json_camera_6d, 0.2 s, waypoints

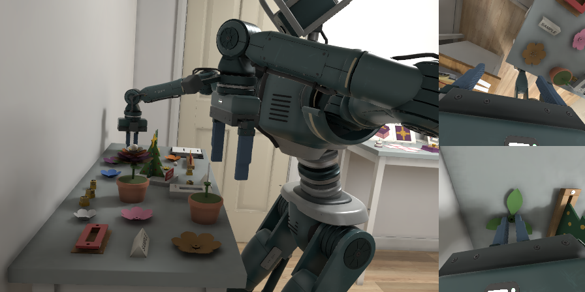R -355 9 1557, -9 97 21, 94 1 35, 15. L 15 30 673, -9 98 19, -33 -21 92, 110. Base. Camera 367, 9 -98 -20
{"right": {"position": [-0.355, 0.009, 1.557], "rotation": [-0.343, -0.228, 0.911, 0.935, 0.009, 0.354], "gripper": 0.015}, "left": {"position": [0.015, 0.030, 0.673], "rotation": [-0.938, -0.017, -0.345, -0.334, -0.210, 0.919], "gripper": 0.110}, "base": [0.000, 0.000, 0.000]}

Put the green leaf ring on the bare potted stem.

{"right": {"position": [-0.353, -0.018, 1.551], "rotation": [-0.351, -0.227, 0.909, 0.932, 0.011, 0.362], "gripper": 0.014}, "left": {"position": [0.015, 0.029, 0.674], "rotation": [-0.939, -0.017, -0.344, -0.333, -0.210, 0.919], "gripper": 0.110}, "base": [0.000, 0.000, 0.000]}
